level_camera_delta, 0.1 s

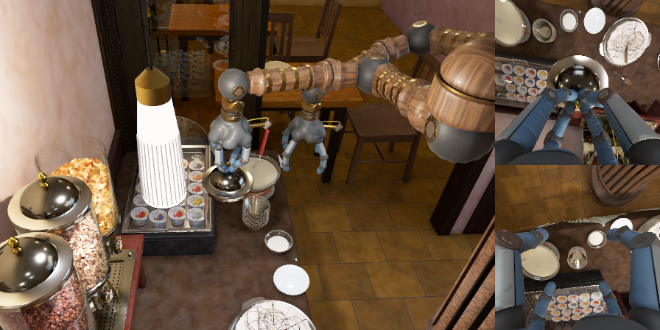R 246 986 1235, 0 100 -1, -75 0 -66, 149, tips 0 -85 179, 84 0 179, 0 84 179, -84 0 179. L -21 844 1006, -3 100 2, 85 4 -52, 6, tips 0 13 179, 13 0 178, 0 -13 179, -13 0 179. Camera 1372, 3 64 77, 100 -4 0

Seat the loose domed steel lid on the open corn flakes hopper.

R500500500t500500500i500500500m500500500r500500500 L484450488500505499494t500491495i486500492m500515491r515500491
